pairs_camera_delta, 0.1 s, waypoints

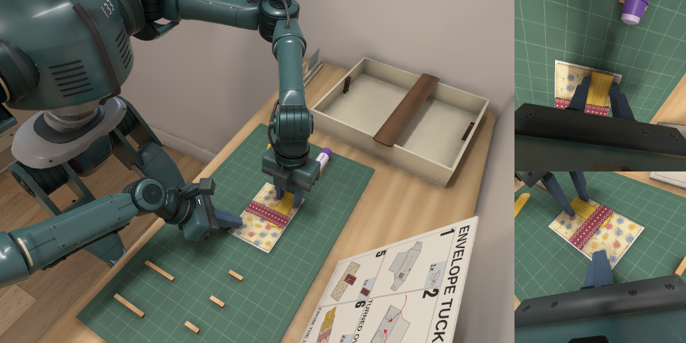R -46 106 769, 73 29 61, 28 69 -67, 0. L 70 57 815, 3 68 73, 85 37 -37, 33. Base. Camera 665, 0 -67 -74

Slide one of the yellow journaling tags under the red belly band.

R: position x=-1 y=+3 z=+2 rotation rx=+0.2 ry=-0.5 rz=-0.1 grip=+1 | L: position x=-8 y=+11 z=-10 rotation rx=-0.4 ry=-0.6 rz=-0.6 grip=-1 | base forward=+0 left=+0 turn_left=+0.0
